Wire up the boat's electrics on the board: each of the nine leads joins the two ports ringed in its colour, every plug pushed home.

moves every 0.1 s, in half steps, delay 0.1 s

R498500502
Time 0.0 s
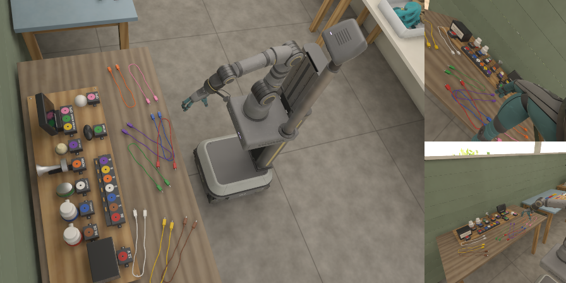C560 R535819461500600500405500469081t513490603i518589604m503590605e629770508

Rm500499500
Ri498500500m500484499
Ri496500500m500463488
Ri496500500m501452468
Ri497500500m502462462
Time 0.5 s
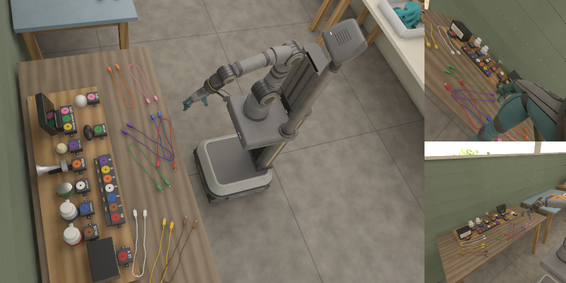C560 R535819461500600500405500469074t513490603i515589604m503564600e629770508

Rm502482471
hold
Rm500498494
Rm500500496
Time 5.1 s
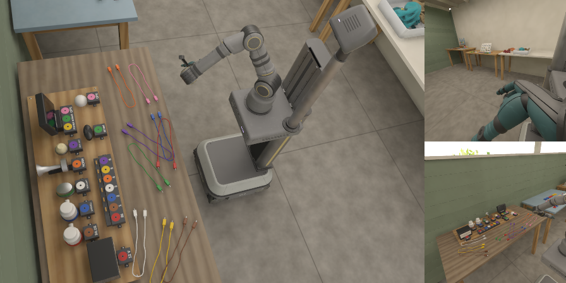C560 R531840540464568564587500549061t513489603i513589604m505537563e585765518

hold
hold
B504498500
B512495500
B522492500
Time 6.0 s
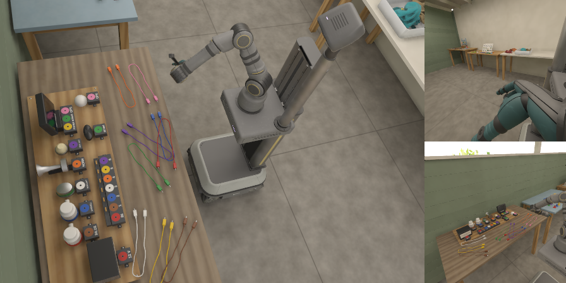C560 R515840541464568564587500549061t513489603i513589604m505537563e566765520

B558478499
B561477499
B563476500
B564476500
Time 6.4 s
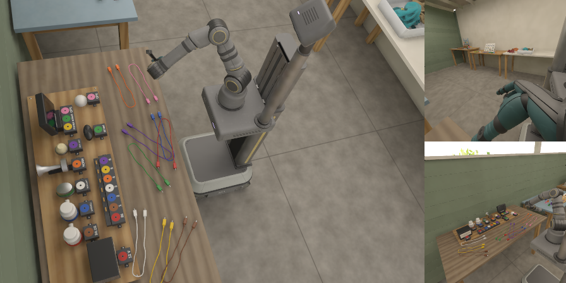C560 R491840542464568564587500549061t513489603i513589604m505537563e545765521

B564476500
B561477500
B557478500
B553480499
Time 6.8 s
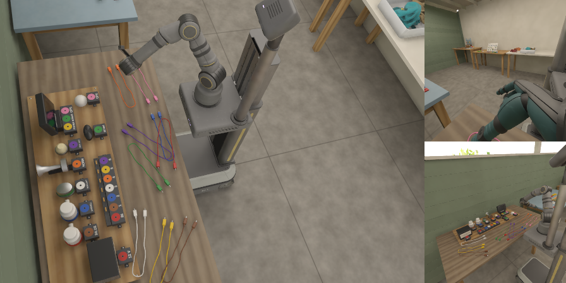C560 R462840543464568564587500549061t513489603i513589604m505537563e516765522

B547482499
B539485500
B531488500
B523492500
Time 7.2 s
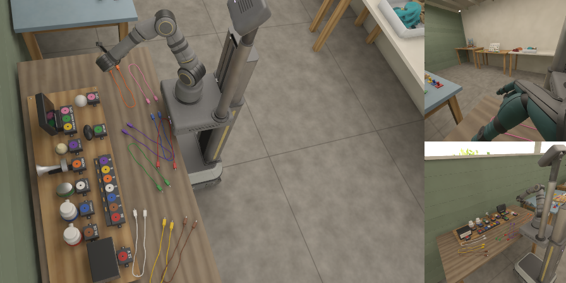C560 R439841545465568564587500548061t513489603i513589604m505537563e494765523

B514495500
hold
hold
hold
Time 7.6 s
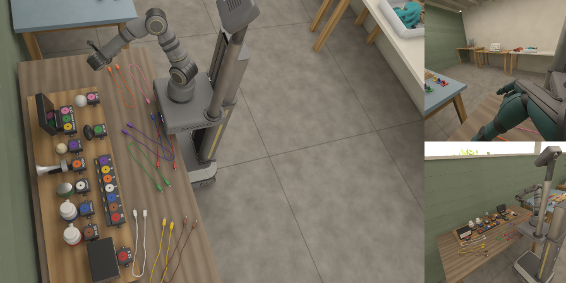C560 R432841545465568564587500548061t513489603i513589604m505537563e486765523

hold
hold
R501518494t500504501i499497501
R505540485t500509501i499491501
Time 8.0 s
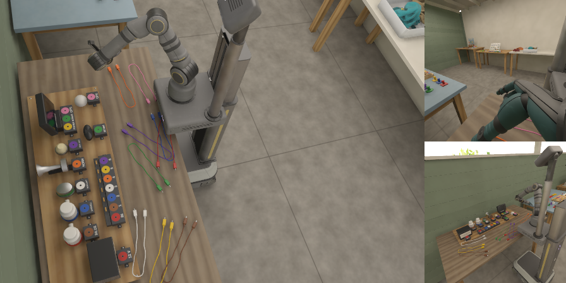C560 R433840545464568564587500548061t513489603i513589604m505537563e487765523

R509572475t500511501i500489501
R510592469t500513500i500489500
R508604469500498500500t500512500i500488500
R507608475t500512500i500487500
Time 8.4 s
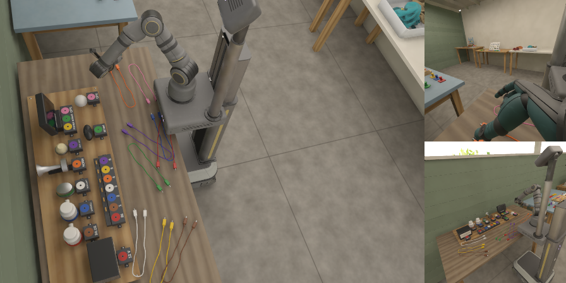C560 R434852541464568564587500548044t513500605i513578605m505537563e480770524

R500604490t500514500i500487500e443566509
R495596503t500505500i500494500
R491578513t500514498i501488498m500500499
R491558514t500498500i500498500m500499500
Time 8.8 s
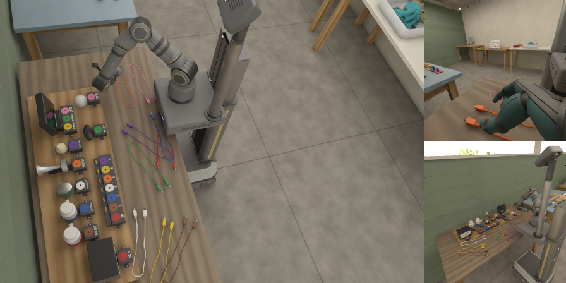C560 R434871538464568564587500549023t513514605i513564605m505537563e469782525

R494534511500498500500t500502500i500497500
Rt501507499i501493499
Rt503529491i504473490m500500498
Rt500501500i499500500m500501500
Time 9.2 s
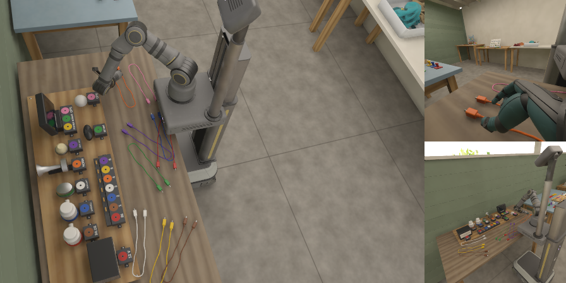C560 R433879540464568564587500550017t513518604i513559605m505536563e466788525

hold
R500500502t498488504i496514505m500500501
R493508515498502500500
R484520529498502502500
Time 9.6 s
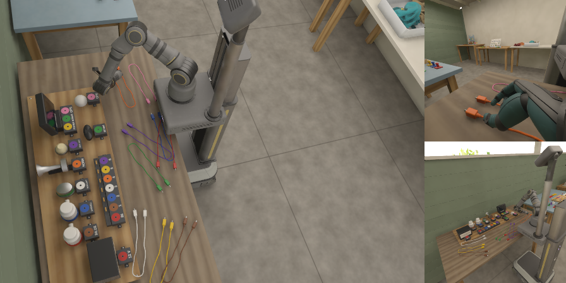C560 R433879541464568564587500550013t513521604i513557605m505537562e466788525

R477532544498504502500
R474538548497504504500
R480534539
R487524524
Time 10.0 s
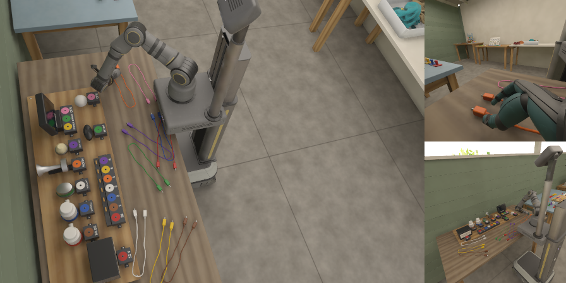C560 R430884547465569564588501548014t512521605i513558606m505536562e465792527

hold
R499504504
hold
R500500500
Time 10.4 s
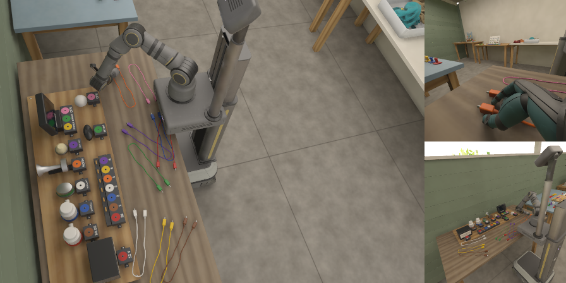C560 R428887550464569563588502547013t512521605i513558606m505536562e464794528

hold
Rt500504500i499496500
R500500500500498500500t500506500i500494500
R500498500t500506500i500493500
R500498500500498500500t500506500i501493500e501502506
Rt500506500i501493500
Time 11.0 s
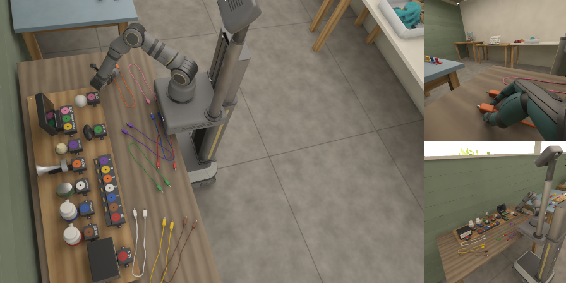C560 R428887550464569563588502548007t513526605i513553606m505536562e464794528

Rt501504499i501495499
Rt501509497i501490496m500500498
Rt501514495i502485494m500500497
Rt501515494i502485494
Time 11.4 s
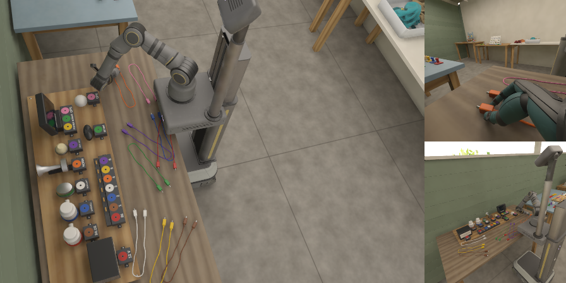C560 R428887550464569563588502548004t513527605i513550606m505536562e464794529

Rt502517494i503485494m500500497
Rm500500497
Rt502516495
R500496500m500500497
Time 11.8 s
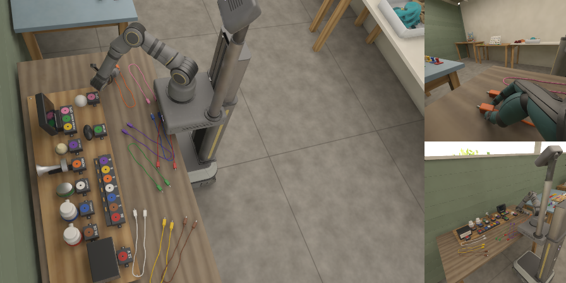C560 R428887550464569563588502548003t512528604i514550606m505537558e464794529

R500484500
R500464498498502498500
R501430496491512494500m500500498
R506402491482522490500
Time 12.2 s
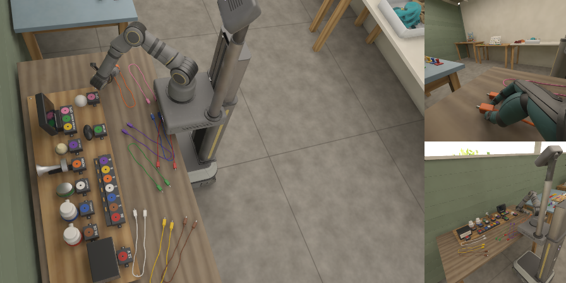C560 R428884550464569563588502548003t512528605i514550606m505537556e465792529

R522396474476530489500
R540408453474532489500m500501498e547442508
R557432432471534490500e540456506
R566454418471534490500
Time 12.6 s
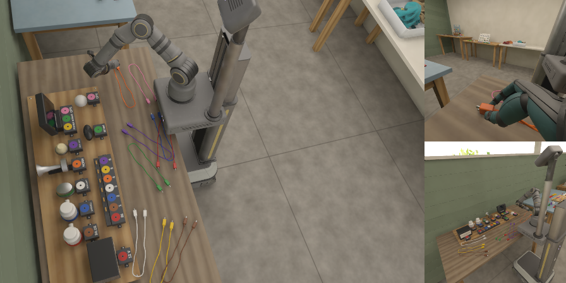C560 R434865544480580556595502531003t512528605i514550606m505537554e475778531

R566472405471534492500
R560482398471532494500
R552488394471532494500
R547490391470534496500t503516495
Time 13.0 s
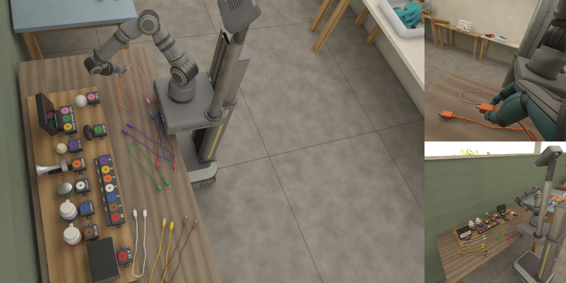C560 R446860526494590543599502510003t512528605i514550606m505538553e479773530

R539492388470534498500
R536492385469534500500
R534494384469534502500e507496504
R534494384469534502500
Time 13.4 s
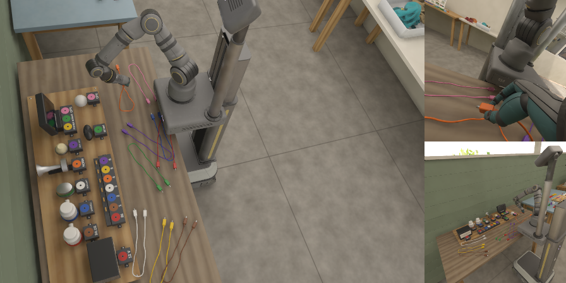C560 R453859508501596528600501491003t513528605i514550606m505538553e481772529

R535494387471532504500
R534494384470532506500
R536494385470534508500
R536494385469534510500
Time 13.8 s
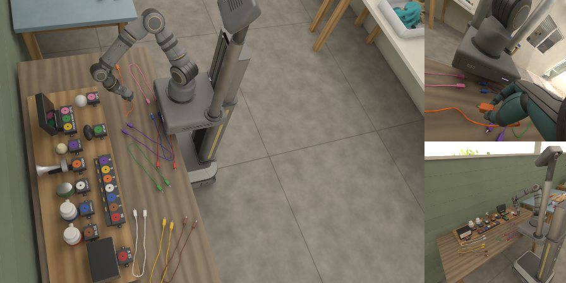C560 R459858486502599510596501471003t513528605i514550606m505538553e483770528

R536496385471534510500
R536496385473534513500
R536496385473532513500
R534494384472532515500
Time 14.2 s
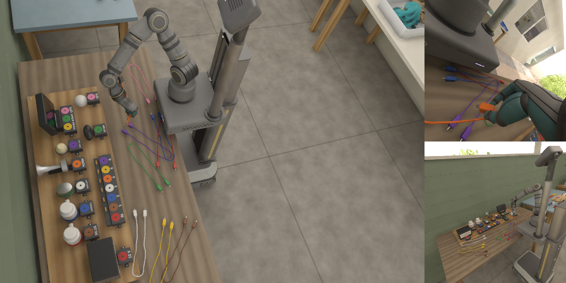C560 R466857464495600493588501452003t513528605i514550606m505538553e486767527

R532494382474532517500
R526494381476534520500
R516494381476534520500t503516494
R502492380476534520500
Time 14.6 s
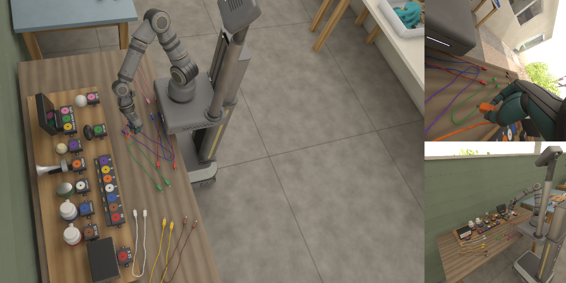C560 R471856439479595479574501433003t513528605i514550606m505538553e486766522

R483490382477534522500
R464490386479534522500
R446492395481534525500
R433496400483532525500
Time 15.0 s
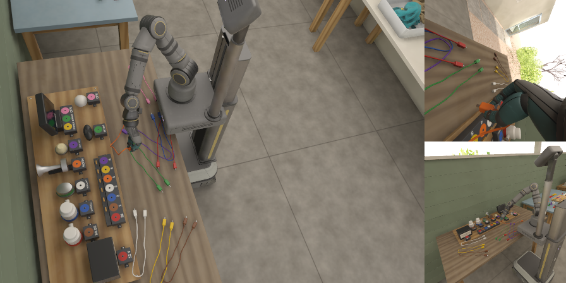C560 R467854417462588473558501419003t514528605i514550606m505538553e483766510

R427512408482532527500
R428530414484532527500
R443558431487530524500e466548416
R459574451492526521500e459560428
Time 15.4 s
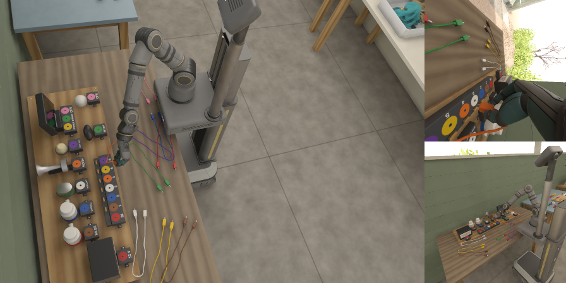C560 R455856402445579474543500410003t514528605i514550606m505538553e481769498

R475574472495516513500e459560451
R484556487
R493532494
R498514500
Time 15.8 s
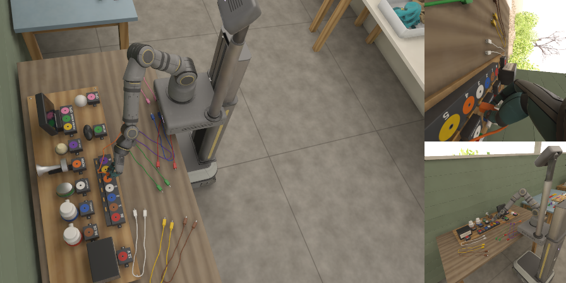C560 R449868395435573478532500405003t514528604i514550606m505538553e474779488

hold
hold
hold
hold
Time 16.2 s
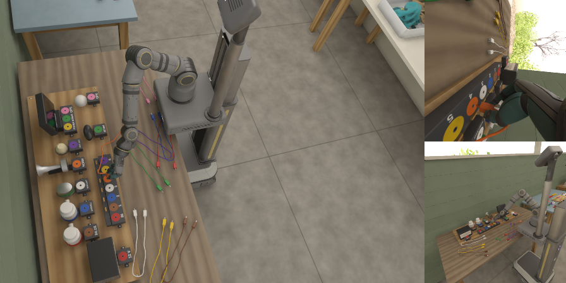C560 R449870395435572478532500405003t514528604i514550606m505538553e473780487

hold
R498498502
hold
hold
R500498502
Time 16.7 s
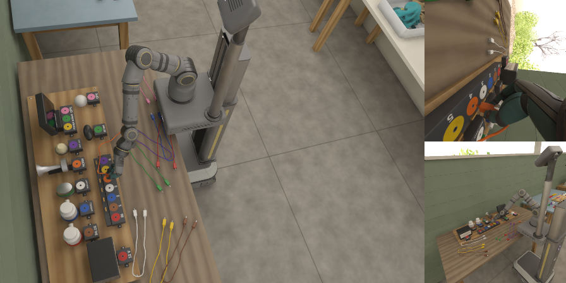C560 R449869395435572478532500405003t514528604i514550606m505538553e473780487

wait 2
R499500504
R496504507
R496506507
R497508505
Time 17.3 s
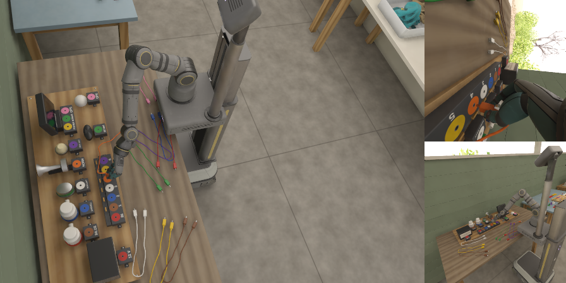C560 R448870396435572478532500405003t514528604i514550606m505538553e473780488

R500510502
R500512502
R498510502502500492500
R496506501508500479500
